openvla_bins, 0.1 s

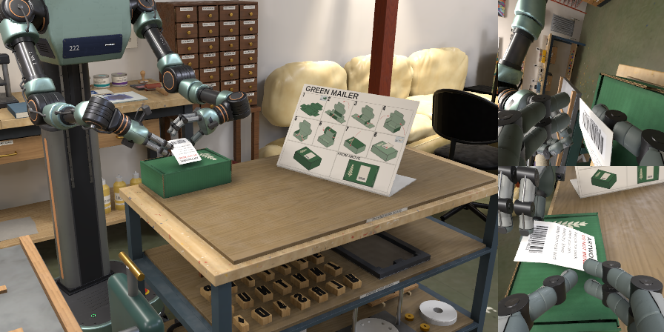R -245 -51 1598, 67 39 64, 57 28 -77, 5, tips 0 -12 145, 12 11 146, -12 10 146. L -229 -92 1690, -84 45 -31, 18 77 61, 22, tips 0 20 145, 12 -19 147, -12 -19 146. Base. Camera 636, 0 -94 -33

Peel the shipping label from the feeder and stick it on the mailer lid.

134 127 133 130 124 123 12 128 128 128 128 128 128 128 128 128 127 131 129 130 128 129 44 128 128 128 128 128 128 128 128 128 128 128 128
